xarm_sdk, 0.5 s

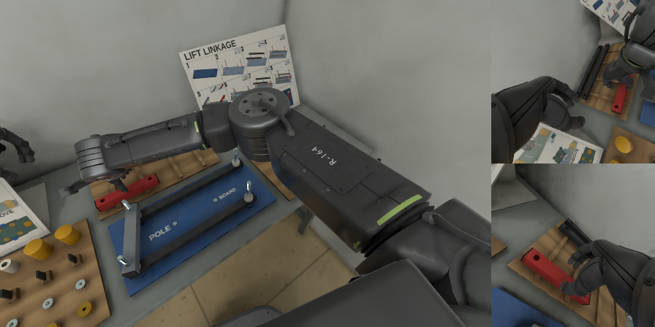R 543 168 72, 0 0 -100, 97 25 0, 34, tips 12 16 104, 20 62 106, 6 63 106, -8 34 56, -18 33 50. L 516 290 223, 0 0 -100, -95 32 0, 27, tips 12 -19 105, 20 -59 105, 6 -59 106, -8 -34 55, -17 -32 50. Base. Head -20 50. Camera 126 -24 537, 60 -22 -77, -34 -94 0
right.set_servo_cartesian([542.7, 167.7, 71.6, -179.9, -0.2, 104.4])
right.set_gripper_position(354)
right.move_thumb(12.5, 16.3, 104.3)
right.move_index(20.3, 62.4, 105.5)
right.move_middle(5.6, 62.5, 105.7)
right.move_ring(-8.0, 33.8, 55.7)
right.move_little(-17.7, 32.7, 50.1)
left.set_servo_cartesian([515.8, 289.8, 223.4, -179.8, -0.2, -108.8])
left.set_gripper_position(284)
left.move_thumb(12.3, -19.4, 104.6)
left.move_index(20.0, -59.1, 105.4)
left.move_middle(5.7, -58.8, 105.5)
left.move_ring(-7.9, -34.1, 55.2)
left.move_little(-17.5, -32.4, 50.0)
base.move(0.0, 0.0, 0.0)
head.move(-20.2, 49.8)

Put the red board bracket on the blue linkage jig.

right.set_servo_cartesian([541.7, 166.6, 33.9, -180.1, 0.0, 103.8])
right.set_gripper_position(356)
right.move_thumb(12.9, 15.5, 104.3)
right.move_index(20.3, 62.9, 105.5)
right.move_middle(5.5, 63.1, 105.6)
right.move_ring(-8.1, 33.9, 55.8)
right.move_little(-18.0, 33.2, 49.5)
left.set_servo_cartesian([515.9, 289.8, 223.2, -179.9, -0.2, -108.8])
left.set_gripper_position(283)
left.move_thumb(12.5, -19.2, 104.6)
left.move_middle(5.7, -58.1, 105.5)
left.move_ring(-7.9, -34.3, 54.7)
left.move_little(-17.3, -32.3, 50.0)
